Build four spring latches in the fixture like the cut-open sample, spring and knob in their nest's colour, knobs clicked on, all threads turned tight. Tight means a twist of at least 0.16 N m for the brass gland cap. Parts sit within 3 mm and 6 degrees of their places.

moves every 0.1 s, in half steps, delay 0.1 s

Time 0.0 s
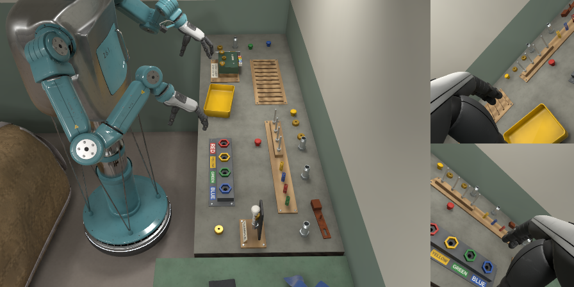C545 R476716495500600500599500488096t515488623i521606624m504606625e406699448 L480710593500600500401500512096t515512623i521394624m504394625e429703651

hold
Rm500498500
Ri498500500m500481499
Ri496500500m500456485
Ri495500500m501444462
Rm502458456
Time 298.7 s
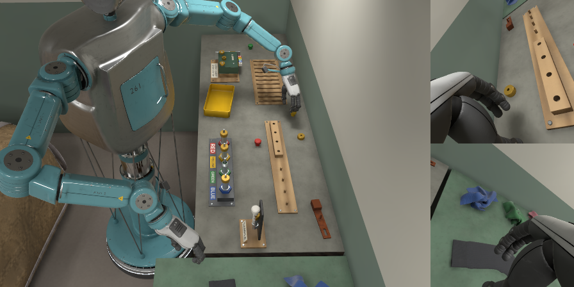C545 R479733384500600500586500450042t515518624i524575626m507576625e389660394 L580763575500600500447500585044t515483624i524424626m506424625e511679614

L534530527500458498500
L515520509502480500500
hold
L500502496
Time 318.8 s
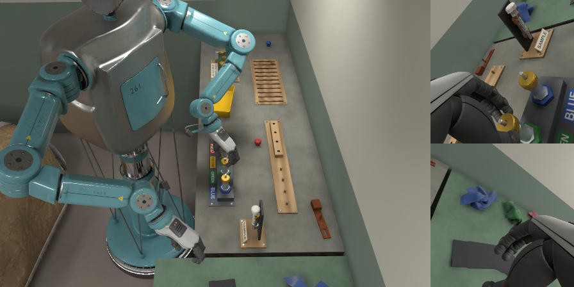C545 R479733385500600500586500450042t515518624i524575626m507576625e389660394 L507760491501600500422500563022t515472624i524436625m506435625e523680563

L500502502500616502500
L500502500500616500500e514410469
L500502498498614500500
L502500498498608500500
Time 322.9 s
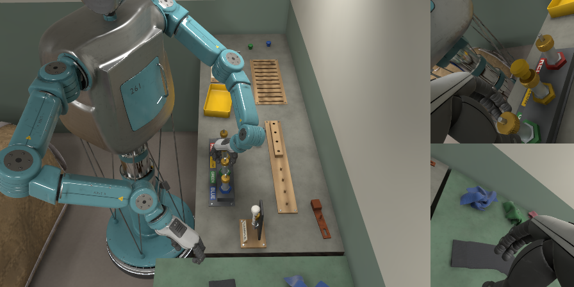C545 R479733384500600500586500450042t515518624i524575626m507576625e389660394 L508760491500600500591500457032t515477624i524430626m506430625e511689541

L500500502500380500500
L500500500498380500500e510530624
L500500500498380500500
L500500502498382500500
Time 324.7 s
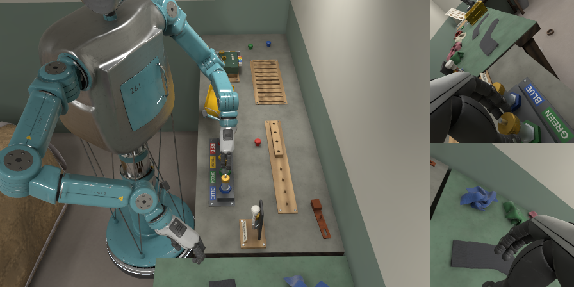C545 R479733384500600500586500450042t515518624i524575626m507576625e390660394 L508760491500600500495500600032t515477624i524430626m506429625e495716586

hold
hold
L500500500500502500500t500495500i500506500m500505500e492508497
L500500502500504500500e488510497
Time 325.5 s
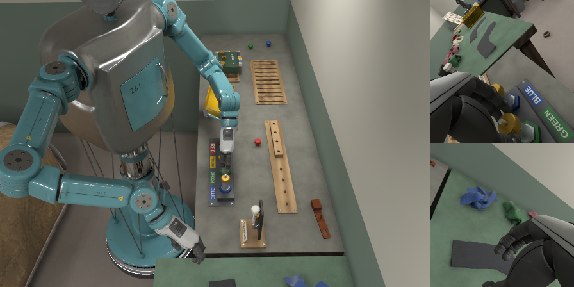C545 R479733384500600500586500450042t515518624i524575626m507576625e389660394 L507760491500600500501500600027t515477624i524435626m506436626e492718585

L500502500500584500500t501493499i500505499m500502499
L500502500502604500500t501487497i499508498m500504498
L500500500500616500500t501484496i499509498m499507497
L500500500500618500500
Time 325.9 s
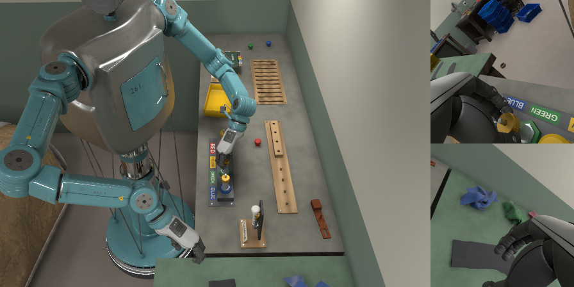C545 R479733385500600500586500450042t515518624i524575626m507576625e390660394 L508760491500600501559499580023t516474624i524436626m506437625e502711578

L500500498500618500500i499510497m500507497
L500500498500618500500
L500500500500618500500i498510497
L498500500500618500500t500485496e502446394
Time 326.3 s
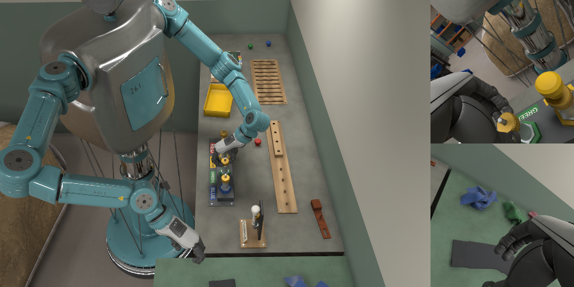C545 R479733384500600500586500450042t515518624i524575626m507576625e390660394 L507761491500600500600500509022t516474624i525437625m506437625e509703557

L500500500500618500500
L500500498500618500500e485448413
L500500498500618498500
L502500500498618498500
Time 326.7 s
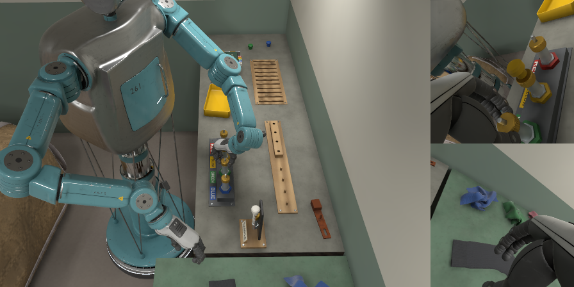C545 R479733384500600500586500450042t515518624i524575626m507576625e390660394 L507761491500600500573500432022t516474624i524436626m506437625e508692537

L500500500500620500500e494478472
L500500498500616500500
L498500498500598500500
L498500500500574500500e509494507
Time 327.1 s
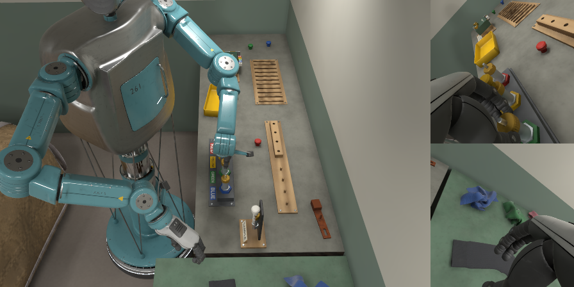C545 R479733384500600500586500450042t515518624i524575626m507576625e389660394 L508761491500600500499500400022t515474624i524436626m506437625e506687530

L498500500500540500500
L498500500500514500500t499490498i499507498m500504499
hold
L500500498
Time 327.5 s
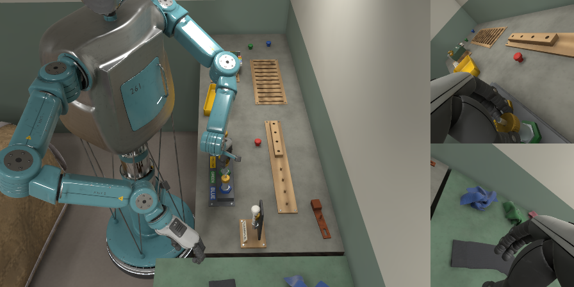C545 R479733384500600500586500450042t515518624i524575626m507576625e389660394 L507761492500600501474501404022t515474624i524436626m506437625e507686531

hold
hold
L500500500498524500500
L500500500498554500500
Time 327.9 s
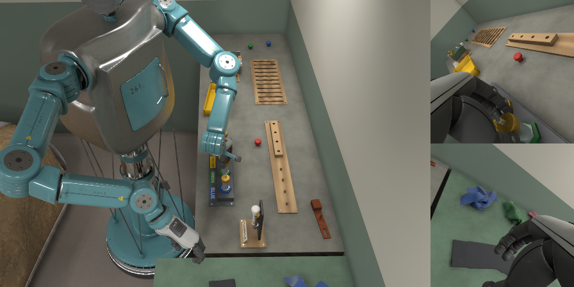C545 R479733384500600500586500450042t515518624i524575626m507576625e389660394 L507761491500600500473500404023t515474624i524436626m506437625e507686531

L500500500500582500500t501489497i499508498m500505498
L500500500500600500500t501487497m500506498
L500500498500608500500t501489497m500505498
L500500500500610500500t501488497i498509497m500506498
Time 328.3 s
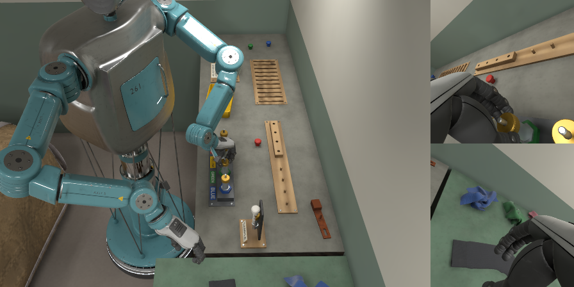C545 R479733384500600500586500450042t515518624i524575626m507576625e389660394 L508761491500600500422500437022t515474624i525437626m506437625e511682534

L500500500500610500500t501486496e535468541
L500500500500610502500t501485496i498510497m500507497e537478559
L500500500500610500500e538482573
L500500500500612500500
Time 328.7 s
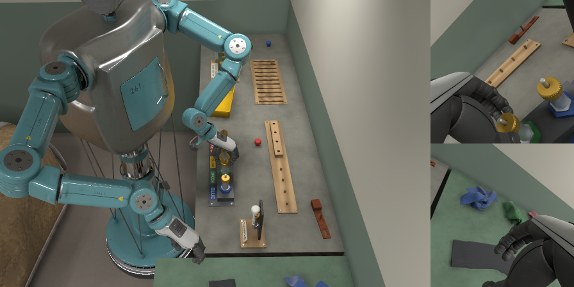C545 R479733384500600500586500450042t515518624i524575626m507576625e389660394 L508761491500600500401500511022t515474624i524437625m507437625e519675542

L500500500500612500500e533456566
L498500498500608502500e527482586
L500500500500590500500e515528609
L502500502498570500500e503540594
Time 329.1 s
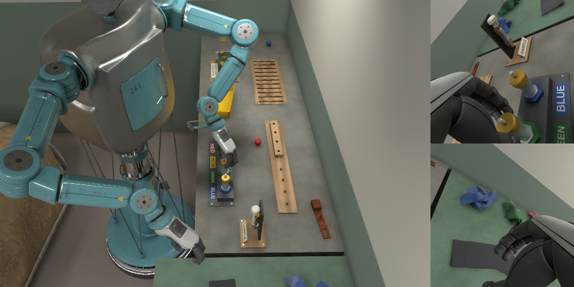C545 R479733384500600500586500450042t515518624i524575626m507576625e389660394 L507761491500600501437499578022t515474624i524437625m507437625e525669557

L504500502498558500500e501518560
L502500500500562500500t502487497i498508497m500505498e503494534
L498502500502582500500t502486496i498509497e507470508
L496502500500596500500t501490498i498507498m500504499e511436463
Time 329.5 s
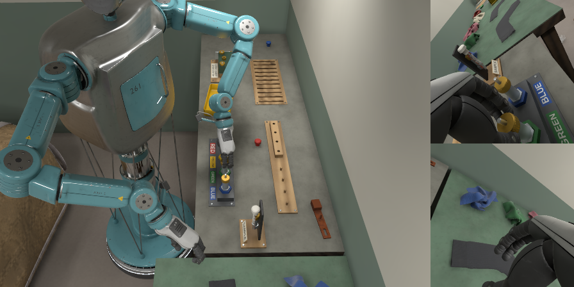C545 R479733384500600500586500450042t515518624i524575626m507576625e389660394 L507761491500600501479499598022t515474624i524437625m507437625e526673571

L498500498498588500500t501489498i498508498
L502500498498566500500t501488497m499505498
L504500498500536500500t501485496i499509497m499506498
Lt501487497m500505498
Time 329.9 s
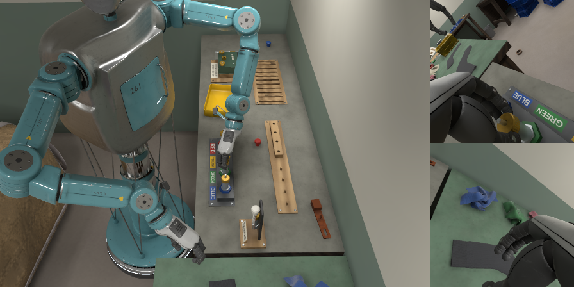C545 R479733384500600500586500450042t515518624i524575626m507576625e390660394 L508761491500600499534500594022t516474624i523437626m506437625e527658558

Lt500489498i499508498m500504499
Lt500490498m500503499
hold
L500500500t500495499i499504499m500502499
L500500500500498500500t500500499i500500499m501500500
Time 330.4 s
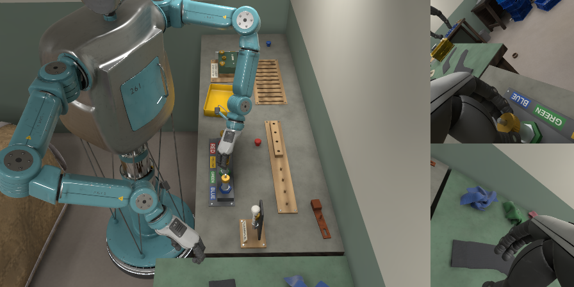C545 R479733384500600500586500450042t515518624i524575626m507576625e389660394 L508761491500600500535500594023t516474624i524437626m506437625e526655555

L500500500500492500500t500501500i500499500m500499500
L500500500500486500500t500501500i500498500m500498500
L498500500500472500500t500502500i500498500m500498500
L498500500500452500500t500503500i500497500m500497500
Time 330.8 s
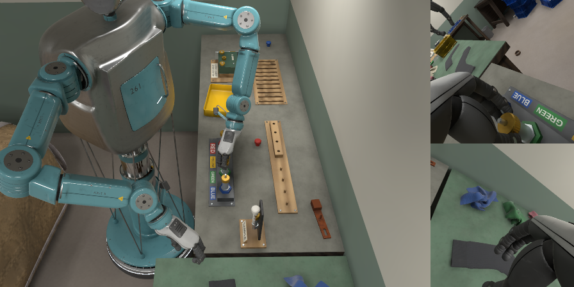C545 R479733384500600500586500450042t515518624i524575626m507576625e389660394 L508761491500600500530500595026t516476624i524435626m506436625e527657558

L496500502500426502500t500503500i500497500m500497500
L502500504500402500500t501502500e470624583
L506498504500396498500t500499500i500497500m500497500
L504496498498408498500t500498500
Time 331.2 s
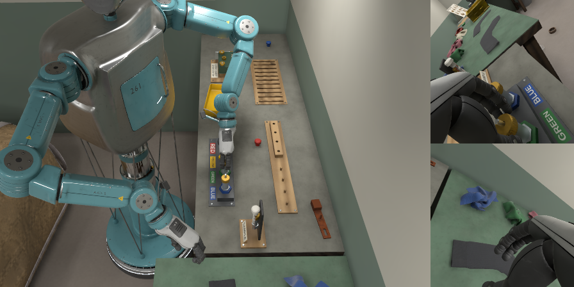C545 R479733385500600500586500450042t515518624i524575626m507576625e389660394 L507761492499600501482499598033t516479624i524432626m506432625e525678575

L500498496498422498500m500498500e493518456
L498500498500418498500e497504432
L502498498500402498500
L498502500500388500500e473532412
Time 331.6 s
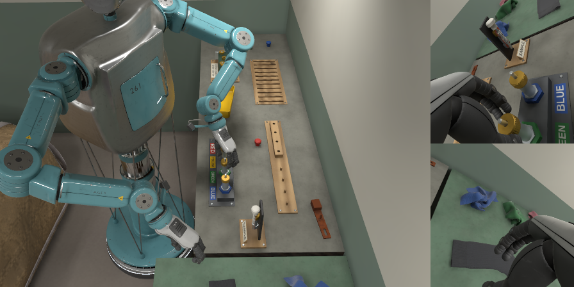C545 R479733384500600500586500450042t515518624i524575626m507576625e390659394 L508760491500600500428500569033t516477624i524430626m506430625e522685570

L496502500502384502500e479500387
L498500498502384500500e477486385
L500500500502382498500e468488400
L498500500502382500500e463494417
